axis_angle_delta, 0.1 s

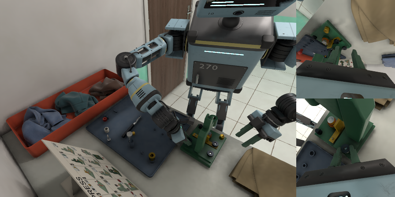R 475 -82 57, -25 52 -82, 91 42 -1, 25. L 454 131 124, 23 -52 -82, 91 41 0, 40. Base. Camera 961 -68 701, -71 -29 -64, -34 94 -5

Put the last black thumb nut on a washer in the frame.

right position: 0.0 0.0 -0.2; rotation: 0.00 0.00 -1.00 3.0; gripper: 0.0
left position: 0.0 0.0 0.0
base: 0.0 0.0 0.0
